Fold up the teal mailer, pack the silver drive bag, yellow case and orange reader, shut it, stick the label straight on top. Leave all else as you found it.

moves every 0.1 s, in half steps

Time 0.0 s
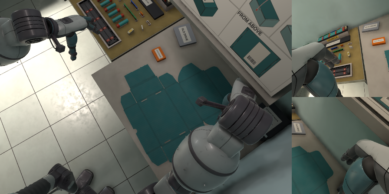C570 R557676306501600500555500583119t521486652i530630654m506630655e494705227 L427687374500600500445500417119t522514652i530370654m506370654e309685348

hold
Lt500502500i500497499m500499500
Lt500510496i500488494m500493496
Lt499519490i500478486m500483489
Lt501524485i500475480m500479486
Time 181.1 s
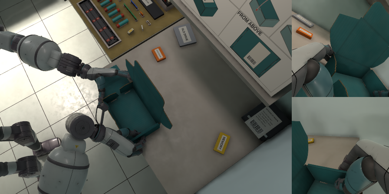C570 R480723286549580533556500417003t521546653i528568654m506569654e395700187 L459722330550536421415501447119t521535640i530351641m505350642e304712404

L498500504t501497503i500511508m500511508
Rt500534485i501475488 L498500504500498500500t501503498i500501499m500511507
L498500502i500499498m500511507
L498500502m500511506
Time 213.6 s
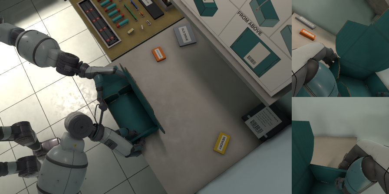C570 R479722286550580532553500415003t523549651i529572653m506573653e393703189 L457722332551535422416501446119t523521647i531367650m506368655e305706412

Rt503528487i500481492 Lt502507496i499491494m500491494
Lt498508496i499490495m500490492
Lt498507496m499492493
Lt498501499m500496497
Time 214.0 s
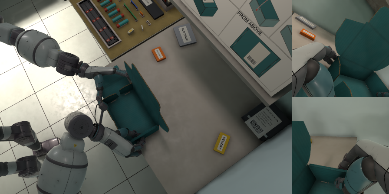C570 R479722286550580532553500415003t523549651i529572653m506573653e393703189 L457722332551535422416501446119t521529643i530357645m506358647e305706412

Lt500498501i500500501
Lt501497502
hold
L494500510
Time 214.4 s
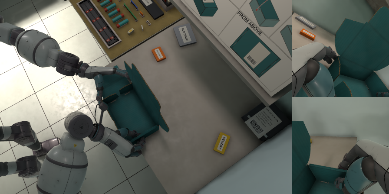C570 R479722286550580532553500415003t523549651i529572653m506573653e393703189 L457722332551535422416501446119t521527644i530357645m506356646e305706412

L470496550
L448490580t500498501i500502502m500502502
L446480562t500495503i500506504m500506504
L456470526t500492505i500509506m500509506
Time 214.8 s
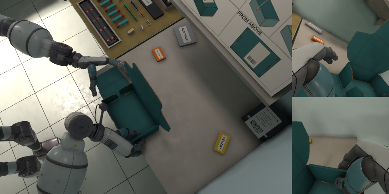C570 R479722286550580532553500415003t523549651i529572653m506573653e393703189 L448719345551535422416501446119t521525645i530359647m506358648e295699421

Rt502527488 L462468506t501490506i500511506m500511506
L464466502i500511505m500511504
L464464504t500492503i500511503m500511502
L468466500502502500500t500492503i500511502m500511501
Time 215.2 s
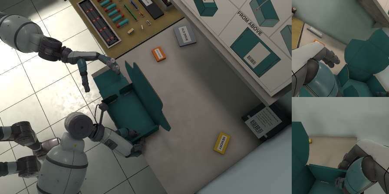C570 R479722286550580532553500415003t523549651i529572653m506573653e393703189 L440712346551536422416501446119t522515651i530373654m506372654e287695425

L480468496506506496500t500490502i500509500m499510500
L492472492512510492500t500491501i500508500m499510500
L498478492518514488500t500493500i500508500m500511500
L502484492520516486500t500494500i500509500m500511500
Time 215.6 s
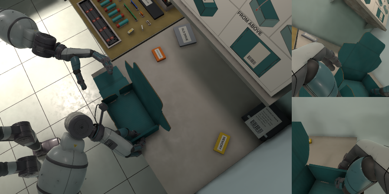C570 R479722286550580532553500415003t523549651i529572653m506573653e393703189 L437706344548540422413511452099t521504653i530384654m506385654e287690429

L506486492522516486500t500492500i500511500m500511500
L508484490522518486500t500490500i500511500m500511500
L510484488522518486500t500489500i500511500m500511500
L512486486522516486500t500489500i500511500m500511500
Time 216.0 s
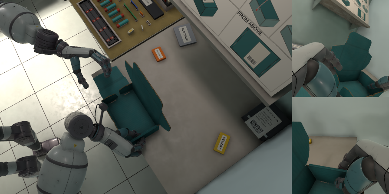C570 R479722286550580532553500415003t523549651i529572653m506573653e393703189 L438703342543548424410527466074t521493653i530398654m506399654e293682434

L514484484522516486500t500488500i500511500m500511500
L516484482522518486500t500489500i500511500m500511500
L516486482522518488500t500489500i500511500m500511500
L518488482522518488500t500490500i500511500m500511500
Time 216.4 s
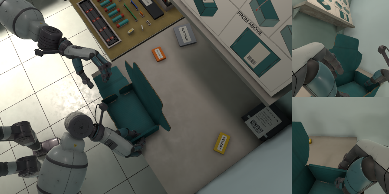C570 R479722286550580532553500415003t523549651i529572653m506573653e393703189 L441700338540556427411541483047t521480653i530412655m506413654e302674438

L518488482522518486500t500490500i500510500m500505500
L518488482522516486500t500490500i500505500m500505500
Rt501527488 L520492482522516486500t500489500i500503500m500503500
L522494482522518486500t500499500i500502500m500501500
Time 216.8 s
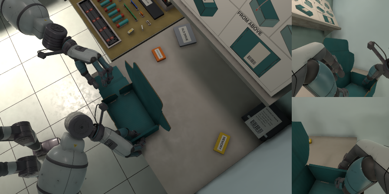C570 R479722286550580532553500415003t523549651i529572653m506573653e393703189 L444698335538563432414551500029t521470653i530421655m506420654e312665441

L522496482522518486500t500497499i500505499m500503499
L522498484522516488500t500499500i500501500m500501500
L522500484522516488500t500499500m500499500
L522500482522518486500t500497500i500501500m500500501
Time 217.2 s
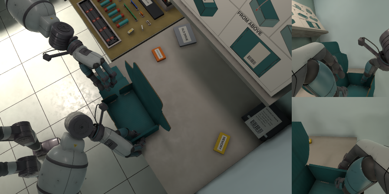C570 R479722286550580532553500415003t523549651i529572653m506573653e393703189 L449697331537571439422559522023t522466653i530423654m506422654e323655442

L524504482522518486500t500499500i500499500
L526506482522516486500m501500500
L530508480522516486500t500496499i500501499m500501499
L530510480524516488500t500498500i500499500m500500499
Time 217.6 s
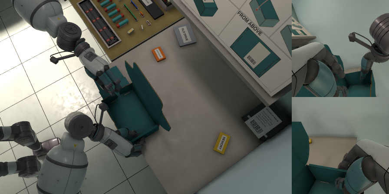C570 R479722286550580532553500415003t523549651i529572653m506573653e393703189 L454699327538576447433562541021t522464653i530423654m506422654e334647440

L530510478524518488500m499500500
L532508478522516486500
L530508478522516486500
L530510480522516486500
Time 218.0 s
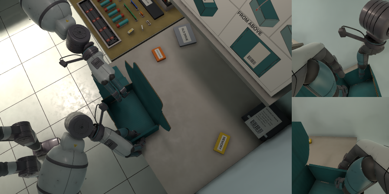C570 R479722286550580532553500415003t523549651i529572653m506573653e393703189 L461701323540580456446560559020t522463653i530422654m505422654e347639435

L532508478522518486500
L530510478524516488500
L530510480524516488500
Rt500526488i500480491m500491496 L532510474520516488500
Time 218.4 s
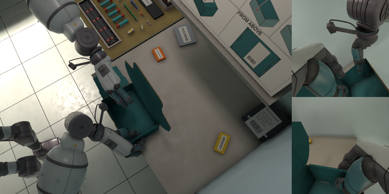C570 R479722286550580532553500415003t523549651i529572653m506573653e393703189 L467703318543583464461553575020t522463653i530422654m505422654e358630429

L540510460512508492500
L546512446504502498500
L548514440
L548512440
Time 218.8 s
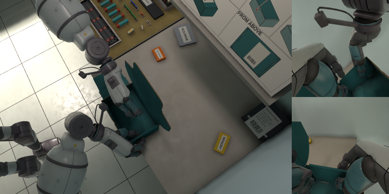C570 R479722286550580532553500415003t523549651i531572653m506573653e393703189 L477705308545583467466550579020t522463653i530422654m505422654e370630419

L544512446
L538514454
L526518468
L514520480
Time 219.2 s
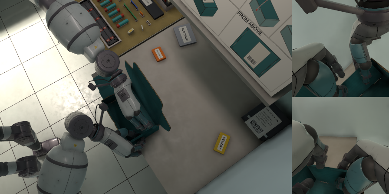C570 R479722286550580532553500415003t523549651i531572653m506573653e393703189 L484708299544583467466550579020t522463653i530422654m505422654e378633410

L506514492
hold
hold
hold
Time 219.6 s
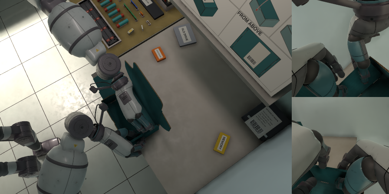C570 R479722286550580532553500415003t523549651i531572653m506573653e393703189 L485710297545583467465550579020t522463653i530422654m505422654e378635409

L504506500
L506510500
L504516500
L502518502
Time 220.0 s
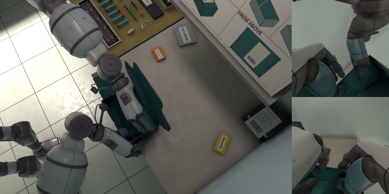C570 R479722286550580532553500415003t523549651i531572653m506573653e393703189 L486712297545583467465550579020t522463653i530422654m505422654e379637408

L500518504
L500522504
L500528504
L500532504i500504500
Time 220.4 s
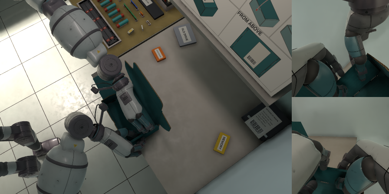C570 R479722286550580532553500415003t523549651i531572653m506573653e393702189 L486713298545582466466551579023t522463653i529417655m505422654e378640409

L502532502i500506499
Li501509499
Li501512498
Li501513498
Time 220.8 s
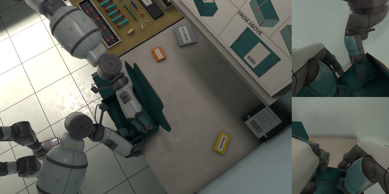C570 R479723286550580532553500415003t523549651i531572653m506573653e393703189 L485713298546582465466553578024t522463653i529415656m505422654e377642409

Li501514497
Rt499523490i498482492m501492496 Li501515497
Rt498517494i499486495m501494498 L502534500i501515497
Rt497511496i499490496m500496498 L502538500i500516496
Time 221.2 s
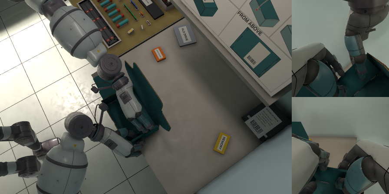C570 R479722286551580532553500415003t522549651i530572653m506573653e393703189 L486713298546581464466553578023t522463653i530416656m505422654e376642409

Rt497508498i500492497m500497499 L502542500i500517496
Rt497506498i499493498m500498499 L502544500i500519495
Rt497505498i500494498 L502548502i500520495
Rt498504498m500499499 L504550502i500522494
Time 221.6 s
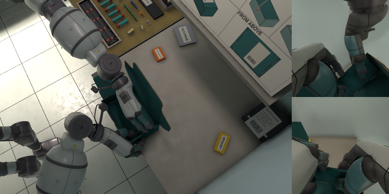C570 R479722286551580532553500415005t522548652i530573653m506574653e393703189 L485714298546581463467554577024t522463653i529415656m505422654e375644410

Rt498503499i500494498 L504550502i501523494
Ri499495498 Li501525493
Rt499503499 Li501526492
Ri500496499m500499500 Li500528492
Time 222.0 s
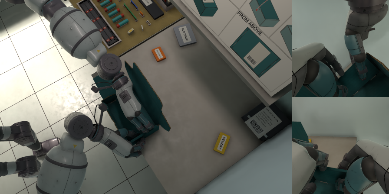C570 R479723286551580532553500415006t521547652i530573653m506574653e393703189 L485714298547580463467555577024t522463653i530415656m505422654e375645410

Rt500502499i500497499 Li500529491
Rt500501500i500499500 Li500530490
Rt500499500i499500500m500500499 Li500531490
Rm500501500 Li499532489
Rt500499500i500501500 Li499533488
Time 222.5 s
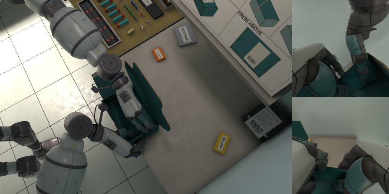C570 R479723286550580532553500415009t521545652i529574654m506575653e393703189 L485714298546580463467555577023t522463653i530416656m505422654e375645410

Rt500499500m500502500 Li499533488
Rt500497500i501503500m500503500 Li500534487
Rt500490500i500508500m500507500 Li499535487
Rt500490501i500508501m500506501
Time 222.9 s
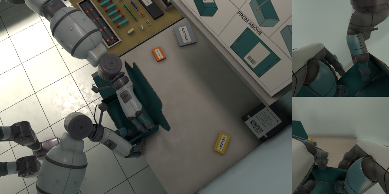C570 R479723286550580532553500415020t521540652i530579654m506580653e393703189 L486713298547580463466555576023t522463653i532417656m505422654e375645410

Rt500491501 Li497536486
Rm500502501
Li498536485
hold
